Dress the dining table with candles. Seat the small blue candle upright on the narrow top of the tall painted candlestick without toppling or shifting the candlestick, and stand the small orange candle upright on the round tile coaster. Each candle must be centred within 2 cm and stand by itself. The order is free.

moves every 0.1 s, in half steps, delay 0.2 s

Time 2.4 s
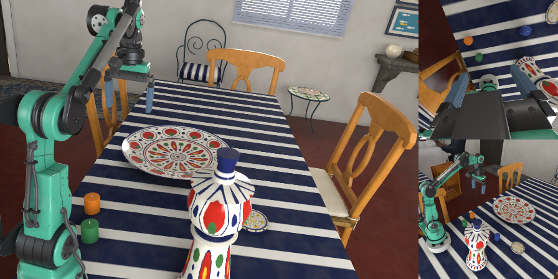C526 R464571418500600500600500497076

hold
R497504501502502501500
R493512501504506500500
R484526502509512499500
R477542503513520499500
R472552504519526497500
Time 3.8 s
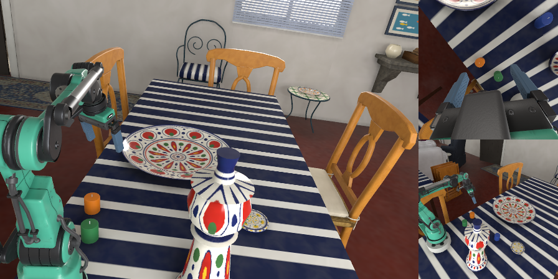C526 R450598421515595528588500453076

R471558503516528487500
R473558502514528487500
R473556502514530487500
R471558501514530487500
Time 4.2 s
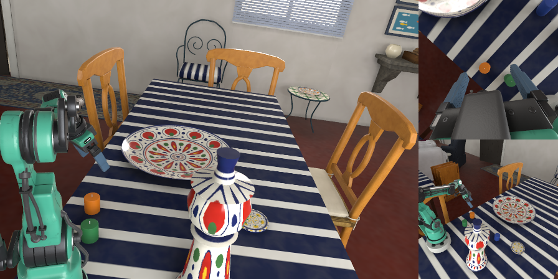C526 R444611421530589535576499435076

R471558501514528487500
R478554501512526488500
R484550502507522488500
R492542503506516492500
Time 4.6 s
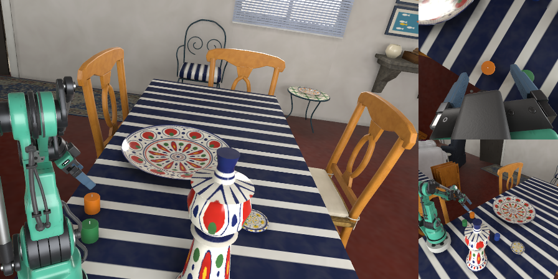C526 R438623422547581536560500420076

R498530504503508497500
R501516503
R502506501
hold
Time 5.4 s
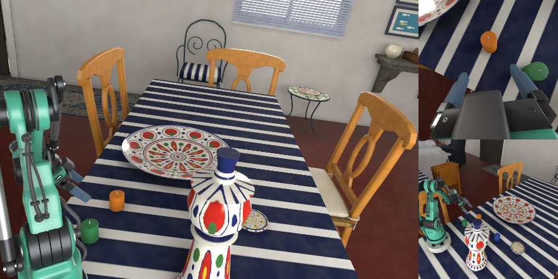C526 R436632422555577533552500414076

hold
R508498506501502498500
R521496511502504496500
R541494517503508493500
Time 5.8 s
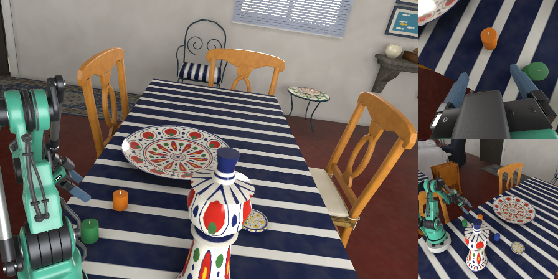C526 R437632422555577533551500414076

R555492523504510491500
R554494525503510493500
R545498521505508493500
R529504512
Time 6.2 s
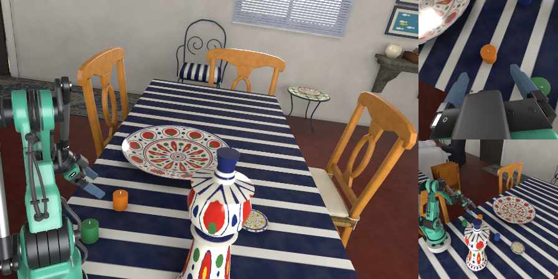C526 R448630427562573531545500411076

R517508507501502498500
hold
hold
hold
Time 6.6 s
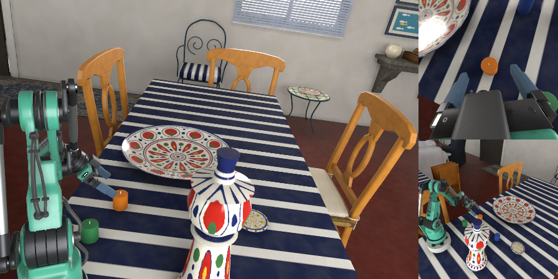C526 R452631429564571531543500410076

R506510502
R513522505
R521536511
R527548514
R528546512
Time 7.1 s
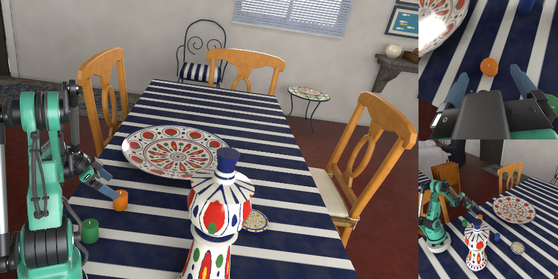C526 R453634430564571531543500410076

R522538509
R514526508
R508514506500500500460
R504508502500500500460
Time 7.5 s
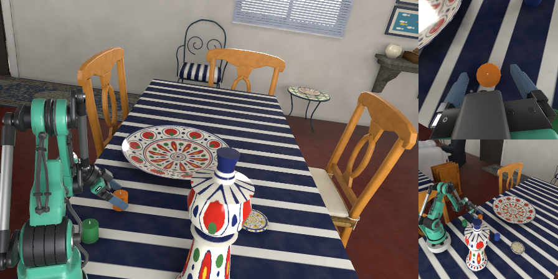C526 R459643432564571531543500410076

R500504500500500500460
R500500500
R500500500500500500460
R500500500500500500461
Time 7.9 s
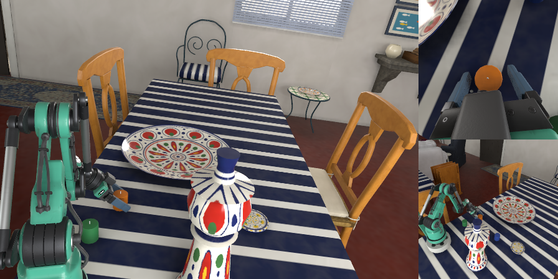C526 R460646433564571531543500410055

hold
hold
hold
hold
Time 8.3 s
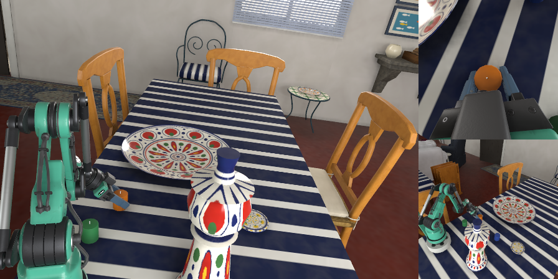C526 R460646433564571531543500410039

hold
R502486501
R506470500
R520458500500504500500
R539452501500508500500
R563460505501510498500
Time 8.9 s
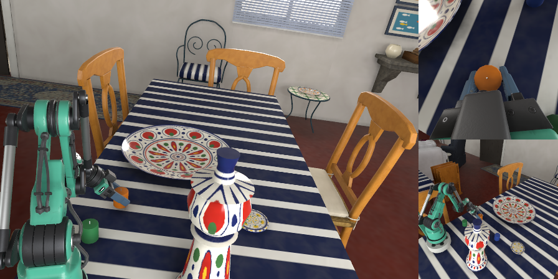C526 R461643433564571531543500410038

R585474505501514498500
R598484504500518500500
R604488507500518500500
R605492508501518498500
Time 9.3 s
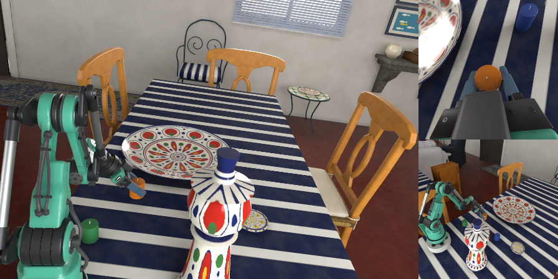C526 R477634434566571524534500406038

R606494506501518498500
R605494503500518500500
R604496500500518500500
R607498499500520500500
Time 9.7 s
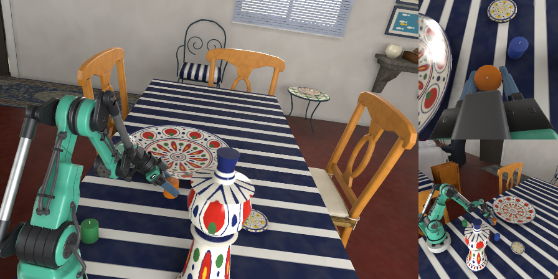C526 R500632435569571515521500402038

R603502498501518498500
R604506494501518498500
R605508492500518500500
R602512491500518500500
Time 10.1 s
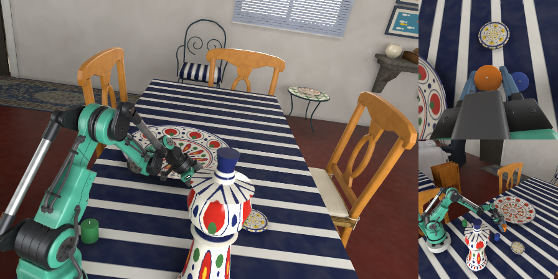C526 R523632434571571505507500400038

R600516490500518500500
R585518490500516500500
R565520490501512498500
R542520494501506498500
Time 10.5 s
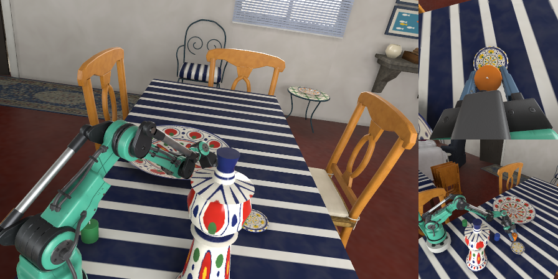C526 R543634432570571496494500400038

R520518498500504500500
R507512499
R502504501
hold
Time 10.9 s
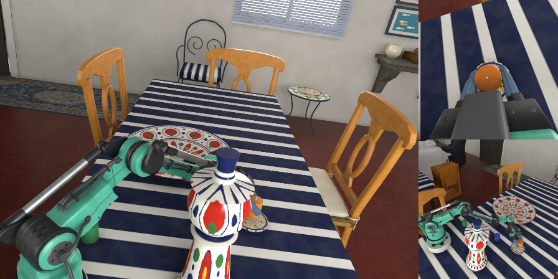C526 R553639431570571491488500401038

hold
R497508501
R497516501
R497518501
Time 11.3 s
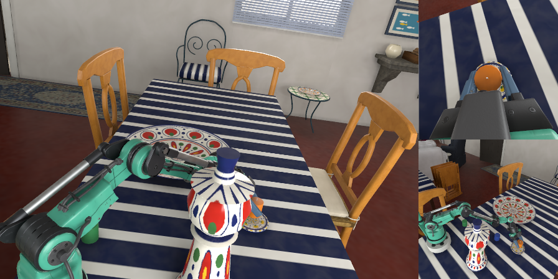C526 R553639431570571491488500401038

R499516502
R499514502
R500508500
hold
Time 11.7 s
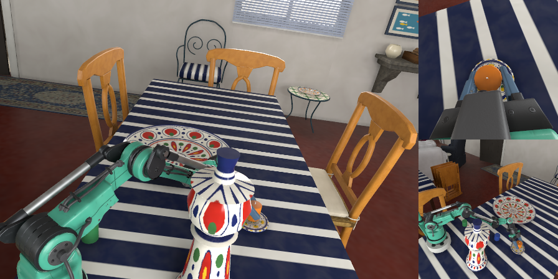C526 R553642431570571491488500401038

R500502500500500500537
hold
R500500500
hold
hold
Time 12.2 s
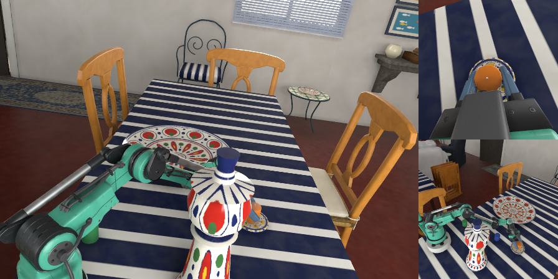C526 R553644431570571491488500401046

hold
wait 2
R494490500
R483478499500498500500
R466466499499496502500
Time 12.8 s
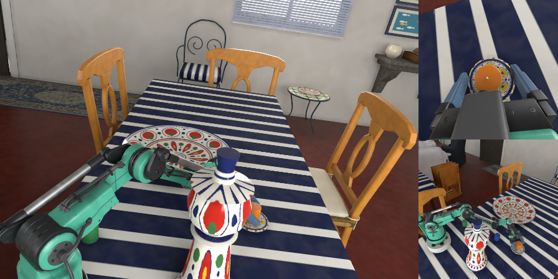C526 R553644431570571491488500401075

R448460493500492504500
R431466484501486507500
R417476476501480509500
R411482473500476511500
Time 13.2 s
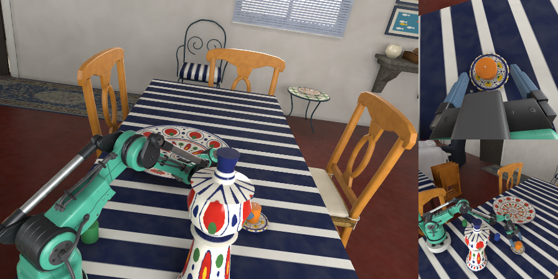C526 R545637430569572494491500400075

R408484470499476513500
R411486469499476513500
R418490472498478510500
R429494477498482510500
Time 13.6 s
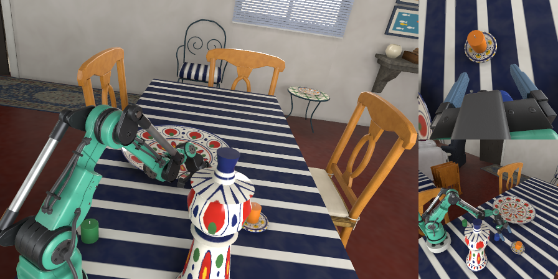C526 R526632425564577505508500400075

R449500483499486508500
R470504489498490506500
R486508496
R496506500499498502500
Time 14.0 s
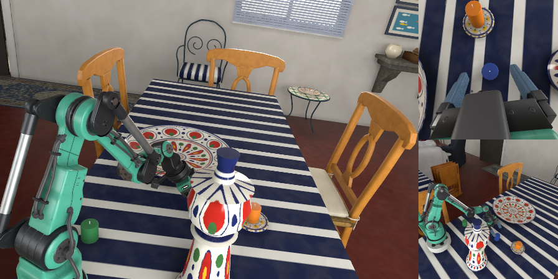C526 R510631419557581514523500403075

hold
hold
R504510500
R510522502
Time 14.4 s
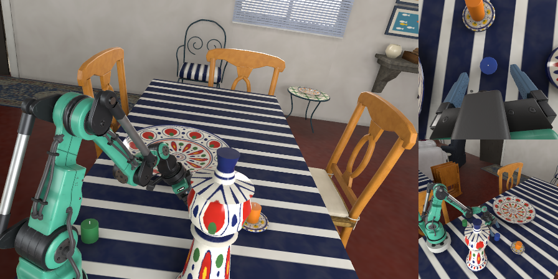C526 R509632419555582514524500403075

R517538505
R523550507
R521548507
R517540505
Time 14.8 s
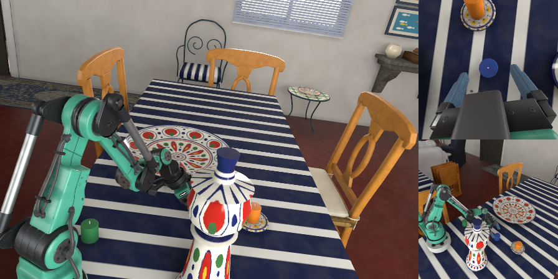C526 R511636420555582514524500403075

R512528503
R506516500500500500460
R504506502500500500460
R502502501500500500460
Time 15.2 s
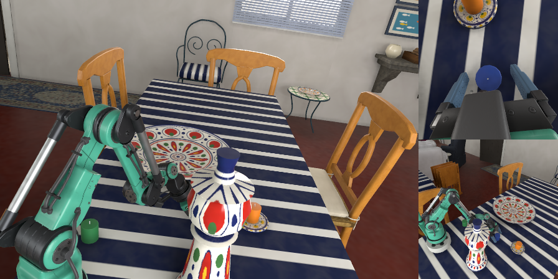C526 R515645421556582514524500403075

R500502500500500500460
R500500500500500500460
R500500500500500500490
R500500500500500500490
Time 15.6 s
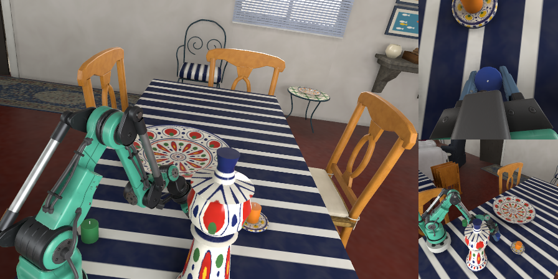C526 R516646421556582514524500403039

R500500500500500500490
hold
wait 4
R500486500
R499468497
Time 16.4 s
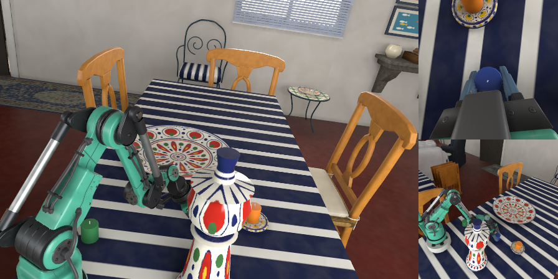C526 R516646421556582514524500403039

R500444494500502500500
R502422490500504500500
R501408481500506500500
R503404473501508498500
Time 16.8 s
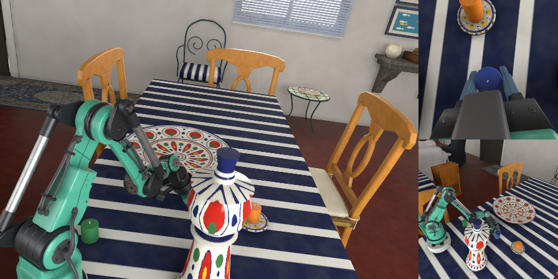C526 R516637420555582513523500403039

R504402469501510498500
R505402467500512500500
R505402467500512500500
R504404465501512498500
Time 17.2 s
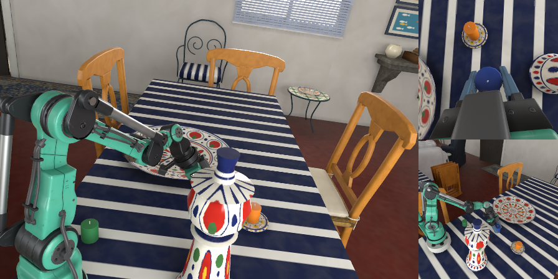C526 R516613413556582509516500401039

R505404463499512497500
R504402465498512499500
R505400463500512500500
R506406461501512498500
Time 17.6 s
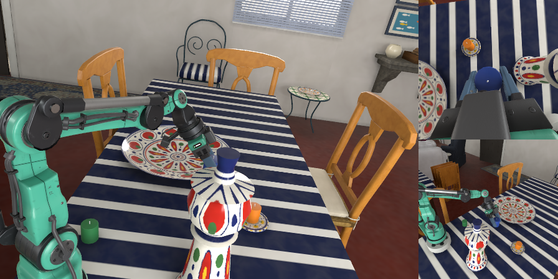C526 R517594406557582505508500400039

R505406457501512498500
R505408452500514500500
R504412443500514500500
R505422431498514499500
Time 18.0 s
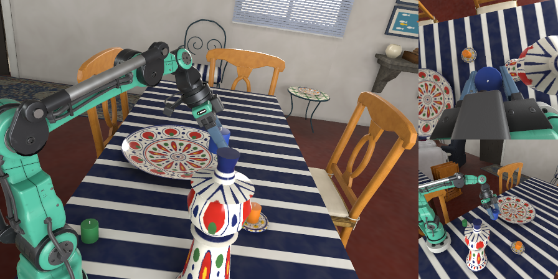C526 R517573397557582500500501400039

R506440420498516499500
R504456413500516500500
R506476420500512500500
R505492432498510499500
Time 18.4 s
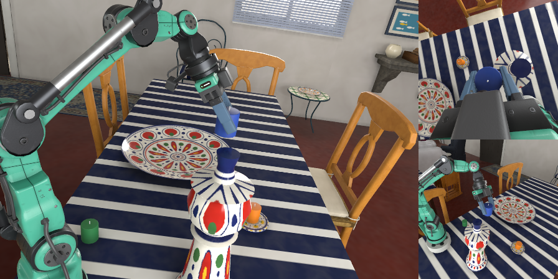C526 R518558381557582493488500401039

R503500451498508499500
R501502472
R499500487500502500500
hold
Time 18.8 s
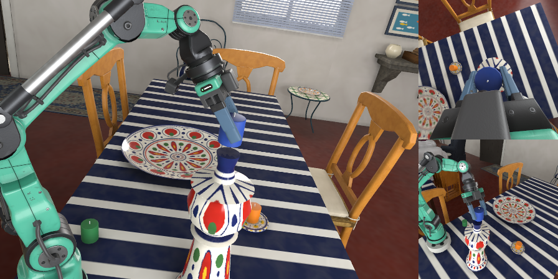C526 R519556368556582489482500402039

R500500500
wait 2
R503506499
R503514499
R503516499
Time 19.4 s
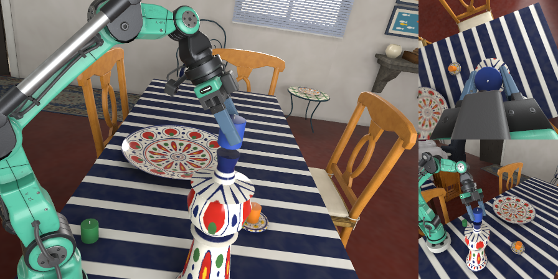C526 R519556367556582489481500402039

R500516500
R500512500
R500506500
hold
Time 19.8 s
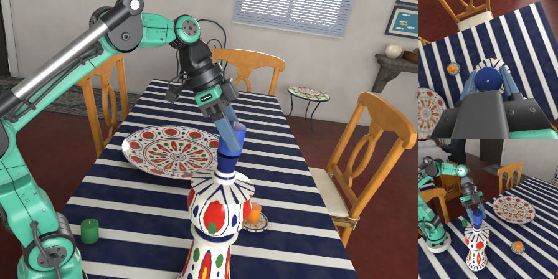C526 R519559367556582489481500402039

R500502500
hold
hold
R500500500
hold
hold
hold
R500500500500500500537
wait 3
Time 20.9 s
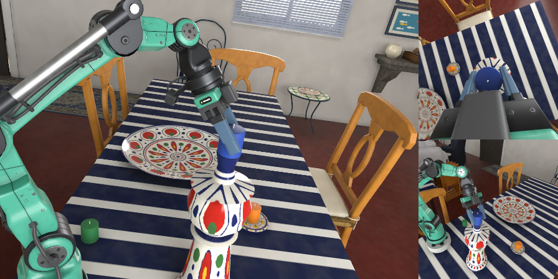C526 R519560367556582489481500402039

hold
hold
R497500501
R488498502
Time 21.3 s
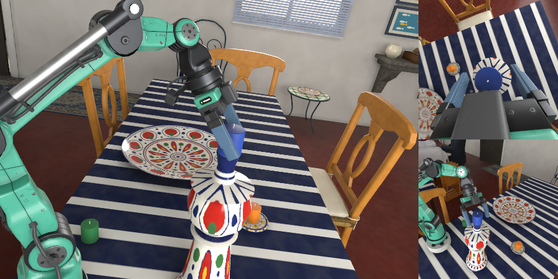C526 R519560367556582489481500402076

R474492504
R456484507
R439478511
R424472516
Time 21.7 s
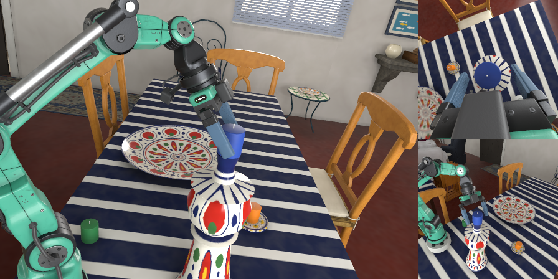C526 R516559367556582489481500402076

R419470516
R427474513
R447480508
R465486507
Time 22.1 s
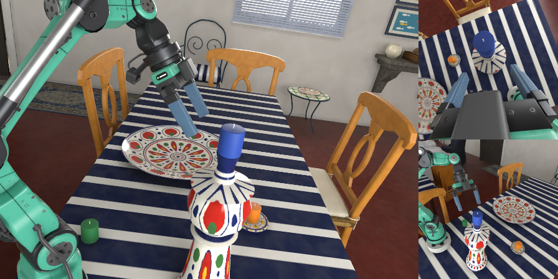C526 R500553371556582489481500402076

R479494504
hold
hold
hold
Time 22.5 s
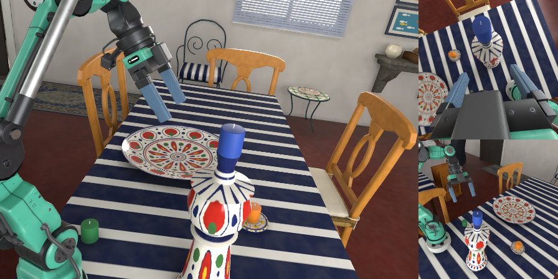C526 R492550372556582489481500402076

hold
hold
hold
hold
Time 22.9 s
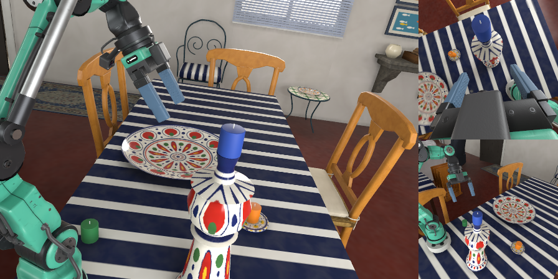C526 R491550372556582489481500402076

hold
hold
hold
hold
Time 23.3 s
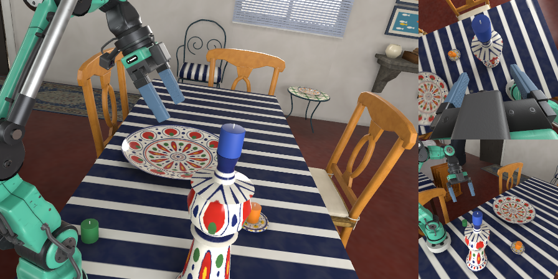C526 R491550372556582489481500402076

hold
hold
hold
hold
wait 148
done
